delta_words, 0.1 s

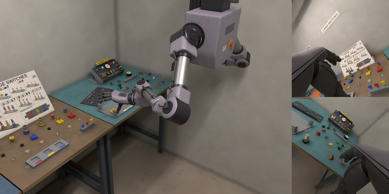R 259 798 1811, 0 100 0, -82 0 58, 96, tips 15 -12 123, 26 105 124, 5 106 125, -16 106 122, -40 102 103. L -189 745 1229, -62 77 17, 74 64 -21, 96, tips 15 12 123, 26 -105 124, 5 -106 125, -16 -106 122, -40 -102 103. Base. Camera 981, 1 49 87, 100 -1 0

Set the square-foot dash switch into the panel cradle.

R down 9 L down 9 tipaway 0
